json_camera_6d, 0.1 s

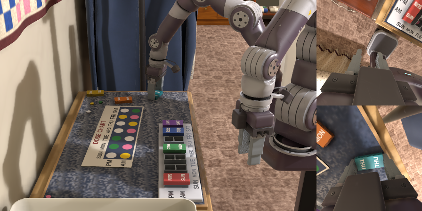R -13 -52 1656, -7 89 45, 39 -39 83, 69. L 213 113 940, -1 91 42, -25 -41 88, 40. Base. Camera 1466, 0 -90 -43
{"right": {"position": [-0.013, -0.052, 1.656], "rotation": [-0.917, -0.236, 0.321, 0.392, -0.394, 0.831], "gripper": 0.069}, "left": {"position": [0.213, 0.113, 0.940], "rotation": [-0.968, 0.101, -0.231, -0.252, -0.413, 0.875], "gripper": 0.040}, "base": [0.000, 0.000, 0.000]}

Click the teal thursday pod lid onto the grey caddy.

{"right": {"position": [-0.013, -0.052, 1.656], "rotation": [-0.917, -0.236, 0.320, 0.392, -0.394, 0.831], "gripper": 0.062}, "left": {"position": [0.213, 0.113, 0.940], "rotation": [-0.968, 0.101, -0.231, -0.252, -0.414, 0.875], "gripper": 0.040}, "base": [0.000, 0.000, 0.000]}
